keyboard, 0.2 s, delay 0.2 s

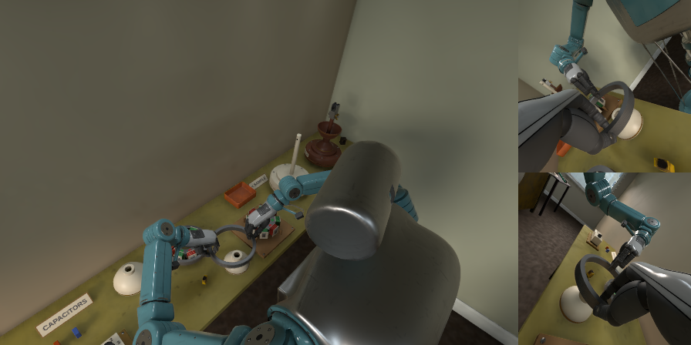R 44 859 641, -18 98 -10, -86 -21 -47, 0, tips 15 38 124, 16 58 125, 6 44 63. L -95 860 565, 18 98 10, -86 21 -47, 0, tips 16 -38 124, 16 -58 125, 7 -45 63. Base. Camera 1733, 5 65 75, 100 -8 0

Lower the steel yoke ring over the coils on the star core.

B 11 -50 0.0
